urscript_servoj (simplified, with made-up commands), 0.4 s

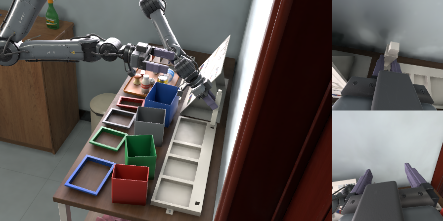R joints -33 19 -12 134 21 -12 6, 438 -246 1195, 100 0 -4, 0 -100 0, 94. L joints 40 -2 -76 50 9 -50 69, 625 -52 928, 71 0 -70, 0 -100 1, 21. Torso joints 628. Base. Camera 629 -1334 1797, -13 80 -59, 97 22 9
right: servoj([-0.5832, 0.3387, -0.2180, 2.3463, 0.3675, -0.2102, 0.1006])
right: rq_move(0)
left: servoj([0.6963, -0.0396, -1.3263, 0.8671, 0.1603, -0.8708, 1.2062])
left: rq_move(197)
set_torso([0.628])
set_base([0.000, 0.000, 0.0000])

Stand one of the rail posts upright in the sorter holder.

left: servoj([0.6922, -0.0675, -1.3336, 0.7959, 0.1696, -0.8262, 1.2117])
left: rq_move(254)
set_base([0.000, 0.000, 0.0002])
